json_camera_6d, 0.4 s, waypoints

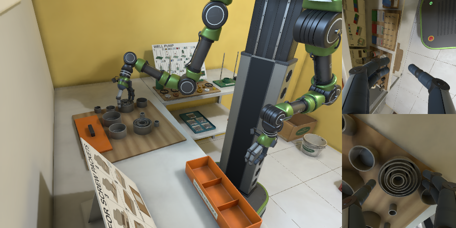R -262 -73 1268, -4 86 50, 40 -45 80, 100, tips 0 -59 145, 12 58 147, -12 58 147. L 370 213 993, -43 87 25, 75 19 63, 40, tips 0 29 145, 12 -28 147, -12 -28 147. Base. Camera 1450, 4 -86 -51
{"right": {"position": [-0.262, -0.073, 1.268], "rotation": [-0.914, -0.237, 0.330, 0.404, -0.448, 0.798], "gripper": 0.100, "thumb": [0.000, -0.059, 0.145], "index": [0.012, 0.058, 0.147], "middle": [-0.012, 0.058, 0.147]}, "left": {"position": [0.370, 0.213, 0.993], "rotation": [-0.500, -0.455, 0.737, 0.753, 0.193, 0.629], "gripper": 0.040, "thumb": [0.000, 0.029, 0.145], "index": [0.012, -0.028, 0.147], "middle": [-0.012, -0.028, 0.147]}, "base": [0.000, 0.000, 0.000]}

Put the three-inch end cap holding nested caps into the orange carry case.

{"right": {"position": [-0.262, -0.066, 1.272], "rotation": [-0.914, -0.237, 0.330, 0.404, -0.447, 0.798], "gripper": 0.073, "thumb": [0.000, -0.043, 0.146], "index": [0.012, 0.046, 0.147], "middle": [-0.012, 0.047, 0.147]}, "left": {"position": [0.370, 0.213, 0.993], "rotation": [-0.499, -0.455, 0.737, 0.753, 0.193, 0.630], "gripper": 0.039, "thumb": [0.000, 0.029, 0.145], "index": [0.012, -0.028, 0.147], "middle": [-0.012, -0.028, 0.147]}, "base": [0.001, -0.001, 0.000]}
